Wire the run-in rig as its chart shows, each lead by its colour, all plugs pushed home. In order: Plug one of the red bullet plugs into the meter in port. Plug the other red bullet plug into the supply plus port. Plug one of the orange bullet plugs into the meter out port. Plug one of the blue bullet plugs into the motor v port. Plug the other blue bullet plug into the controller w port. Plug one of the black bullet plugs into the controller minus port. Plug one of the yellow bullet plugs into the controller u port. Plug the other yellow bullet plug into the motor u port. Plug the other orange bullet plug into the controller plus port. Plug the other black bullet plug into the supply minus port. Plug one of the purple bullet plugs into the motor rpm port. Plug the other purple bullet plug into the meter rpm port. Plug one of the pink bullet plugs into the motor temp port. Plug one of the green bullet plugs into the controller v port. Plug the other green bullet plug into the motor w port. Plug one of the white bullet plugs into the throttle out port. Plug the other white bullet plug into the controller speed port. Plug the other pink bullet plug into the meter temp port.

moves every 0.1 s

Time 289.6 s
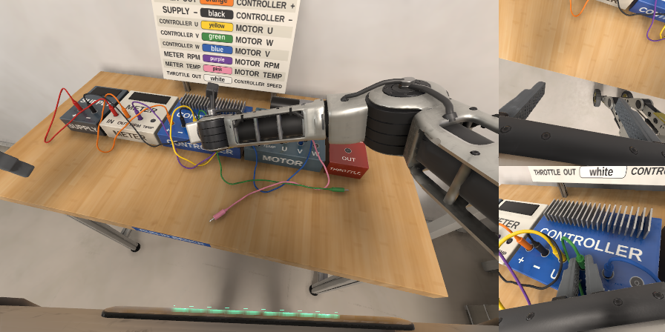C555 R470608357476562575595500531011e550552301 L394574296504598520598500482110e373558228 E502554

hold
hold
hold
hold
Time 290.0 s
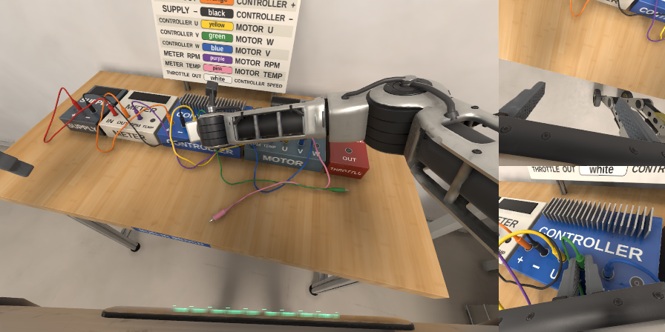C555 R470608357476564573595500531011e550551300 L394573296504598519598500482110e373558227 E502554

hold
R501500500499501500514
hold
R500500499
hold
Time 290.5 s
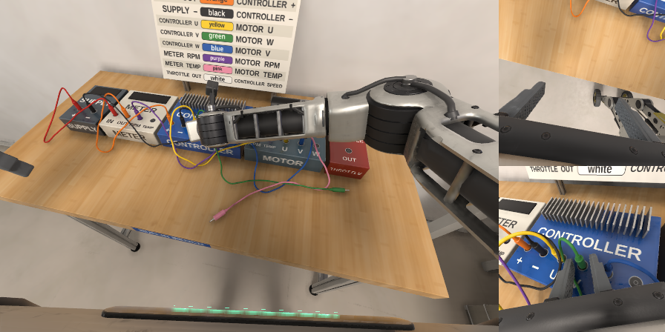C555 R470607357477564573595500530025e550551301 L394574296504598519598500482110e373558227 E502554

R501496496
R503489491
R507481485499499500500
R512474479496497499500e520478505
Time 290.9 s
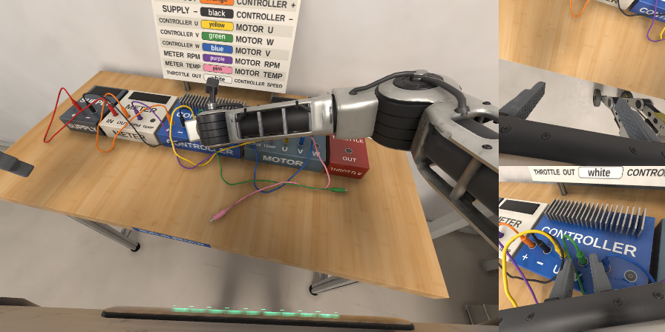C555 R472603353476565573595500531025e553549301 L394574296504598519598500482110e373558227 E502554

R517474478493494497500e526475504
R520481482489491495500e527475502
R522488486487489494500
R523489487486489493500
